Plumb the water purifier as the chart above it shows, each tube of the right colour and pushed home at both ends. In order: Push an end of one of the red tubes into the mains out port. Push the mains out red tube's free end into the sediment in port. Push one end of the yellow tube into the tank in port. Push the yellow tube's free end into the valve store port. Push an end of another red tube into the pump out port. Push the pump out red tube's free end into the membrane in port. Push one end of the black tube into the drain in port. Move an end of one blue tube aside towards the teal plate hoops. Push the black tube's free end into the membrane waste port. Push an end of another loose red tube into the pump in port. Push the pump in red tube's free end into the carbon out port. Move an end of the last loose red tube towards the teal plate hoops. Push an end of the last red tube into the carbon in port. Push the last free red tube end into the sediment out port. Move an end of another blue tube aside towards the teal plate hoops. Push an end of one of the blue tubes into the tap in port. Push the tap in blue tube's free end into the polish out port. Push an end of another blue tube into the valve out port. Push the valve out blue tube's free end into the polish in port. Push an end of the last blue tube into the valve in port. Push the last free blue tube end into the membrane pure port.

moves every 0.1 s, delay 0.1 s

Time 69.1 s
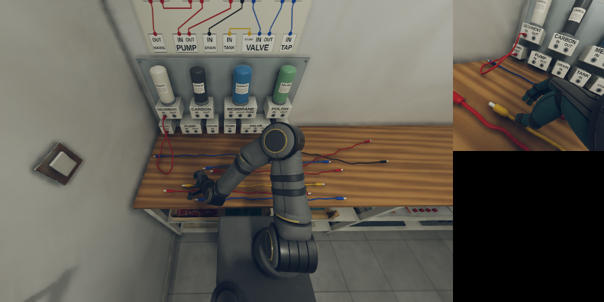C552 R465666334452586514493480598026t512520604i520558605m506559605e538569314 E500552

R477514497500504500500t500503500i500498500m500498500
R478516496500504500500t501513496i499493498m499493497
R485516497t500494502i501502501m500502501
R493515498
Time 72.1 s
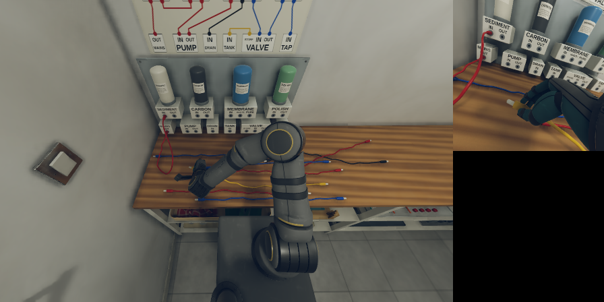C552 R467652346459586530535485592009t514529603i520550605m505551605e537564309 E500552

R524474526498522502500
R526477527498522502500
R527481527498521502500
R528483528499522503500e507501501
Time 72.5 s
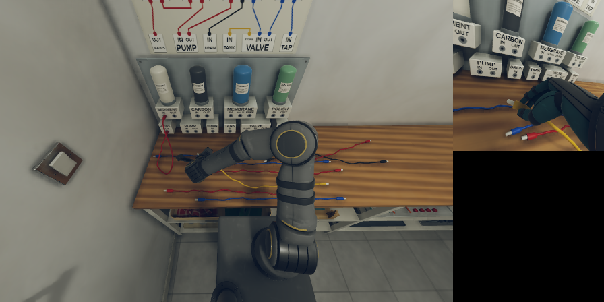C552 R475642356466586538560489579009t514529603i520550606m505551605e540559305 E500552

R530487529500522503500
R531490530500522503500
R532492530499522502500
R531492531499522502500
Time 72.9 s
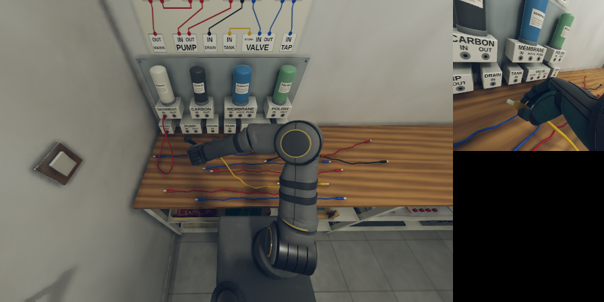C552 R486637367475585546580492559009t514529603i520550606m505551605e542560306 E500552

R532492531499522503500
R532492531500521503500
R532492531500521503500
R531495531500521503500
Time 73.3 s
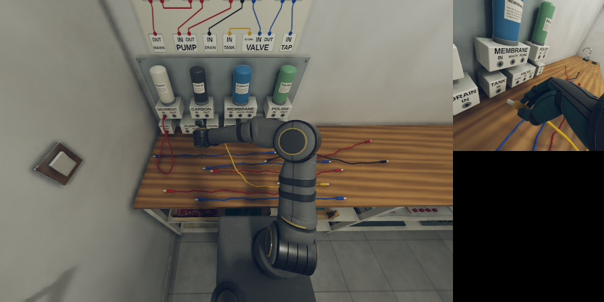C552 R498634378485585550594496534009t514529603i520550606m505551605e543563309 E500552

R527506531500521503500
R522520529500519502500t502515495i499492497m500493497
R511538523500512501500t502517494i499491497m500492497
R500550517t502519493i498490496m500491496
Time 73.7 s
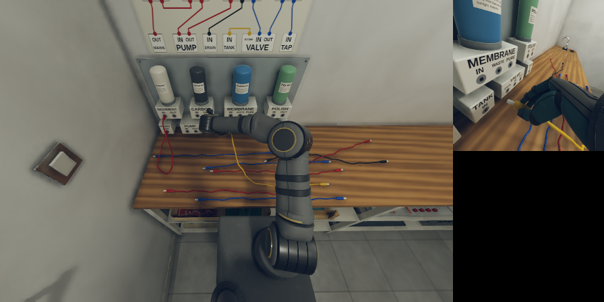C552 R509635390496585552600500508009t514529603i520550605m505551605e541570315 E500552

R494551515e488536519
R494544517500500500500
R497533520
R498523522
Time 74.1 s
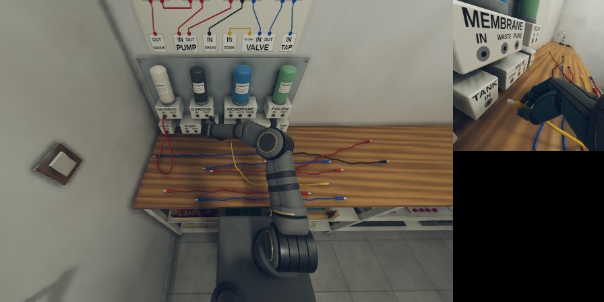C552 R508653397498585552600500503008t514530604i520550605m505551605e537583322 E500552

R500515522
R500511520
R501506513
Rt501516494i499491497m500492496
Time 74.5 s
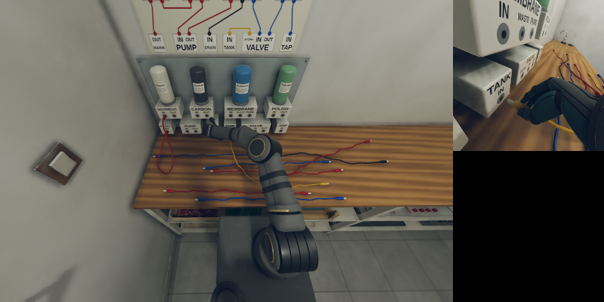C552 R507661405498586552600500503008t514530604i520550605m505551605e532593325 E500552

R501500501t501512496i499493498m500494497
hold
hold
R500498501501502500500
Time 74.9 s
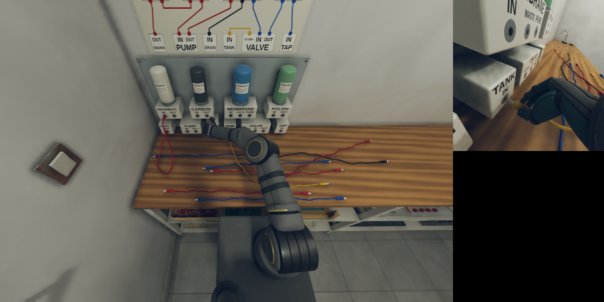C552 R507662406498585552600500504009t514529604i520550606m505551605e531594325 E500552

R499497501502503500500
R499498503
R500499504501501500500
R501499505
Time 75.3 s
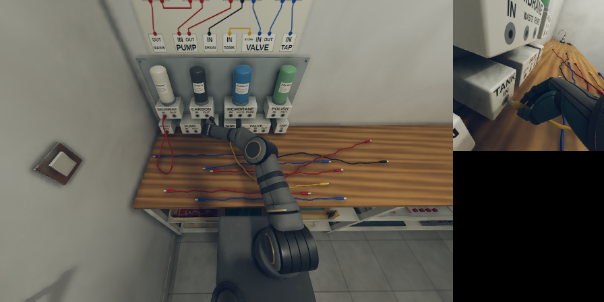C552 R507661407500585553600500501009t514529604i520550606m505551605e530595325 E500552

R501499505
hold
hold
hold
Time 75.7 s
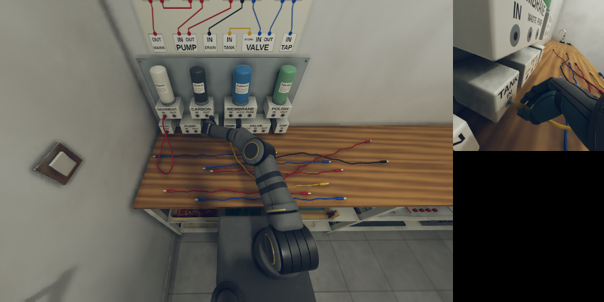C552 R507661409500584554600500501009t514529604i520550606m505551605e529597325 E500552

R500500502t502515494i498492497m500493497
R500500504t502517493i498491496
R500500506t502518493i498489496m500491496
R500500506t503521492i498488496m499489496
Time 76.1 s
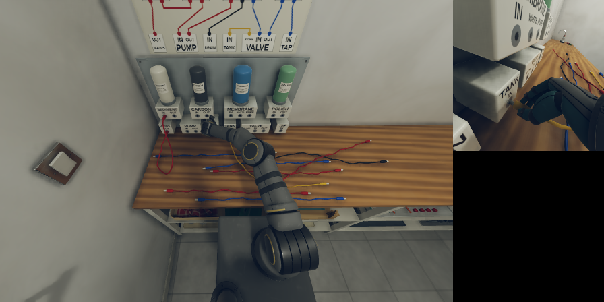C552 R507661409500584554600500500008t514530604i520550605m505551605e528597325 E500552

R500501506t504523490i498487495m499488495
R500501506t505526488i498486494m499487494
R501501506
hold
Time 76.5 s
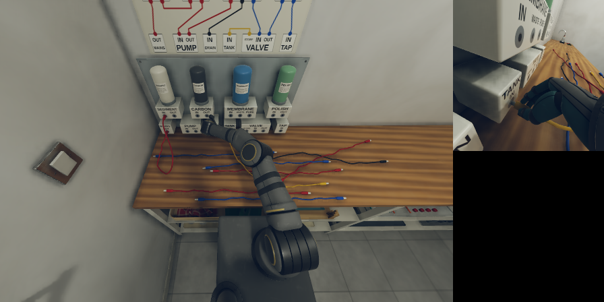C552 R506661411500584554600500500008t514530604i520549605m505551605e527599326 E500552

Ri497487495
hold
hold
R501501502t502514495i499493498m500493497
R501500500t501500500i501500500m500499500
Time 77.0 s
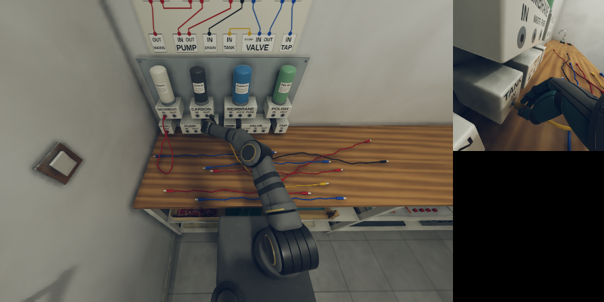C552 R506661411500584554600500500008t514530604i520549605m505551605e527599325 E500552

R502501497t500499500i501501500m500501500
R501502492t500498500m500501500
R501503488i500502499m500502499
R501503486499499500500t500498499i500502499m500502499
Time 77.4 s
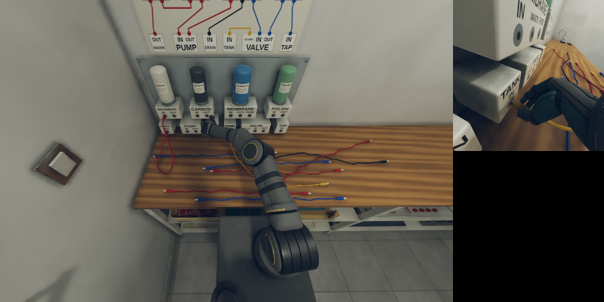C552 R507662409500584554600500501012t514527604i521551606m505553606e528598325 E500552

R501503487t499495500i499506500m500505500
R502503488m500503500
R501501492i499503500
hold
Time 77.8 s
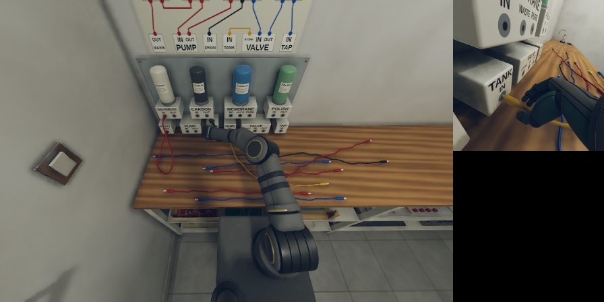C552 R507663404499585553600500502021t513523604i520556605m505557605e531594325 E500552

hold
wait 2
Rt500504500i500496500m500496500
hold
Rt500504500i500496500m500496500
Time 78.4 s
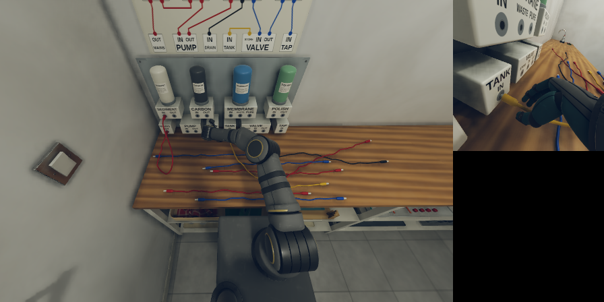C552 R507663404499585553600500501018t513524604i520554605m505555605e531593325 E500552

Rt500504500i500496500m500496500
Ri500496500m500496500
Rt500503500i500496500m500496500
Rt500504500i500497500m500497500
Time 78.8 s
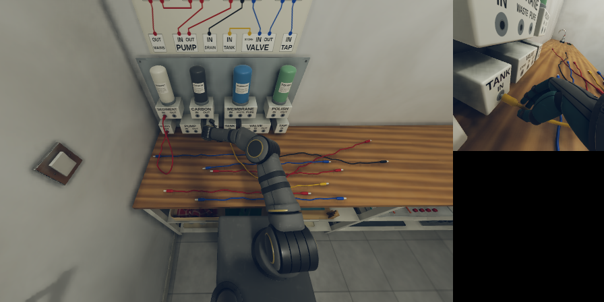C552 R507663404499585553600500501009t513528604i520550605m505550605e531594325 E500552

Rt500505498i500498499m500498499
Rt502520491i498490496m500490495
Rt500501500i500499500m500499500
Rt501514495i499493498m500494498
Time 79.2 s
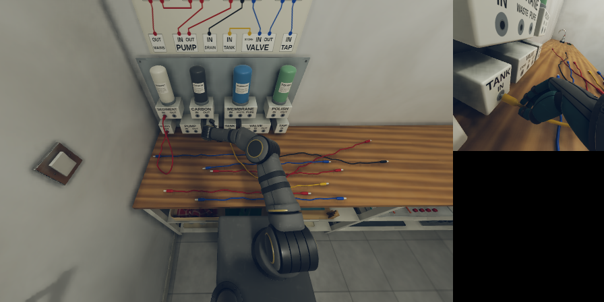C552 R507663404499585553600500501003t513531603i520548605m505547604e531594325 E500552

Rt503528486i497486494m499487494
R501499502t505535479i496482491m499483490
R501499505t504531483i497483492m498486492
R500499507t503528486i497485493m497488494
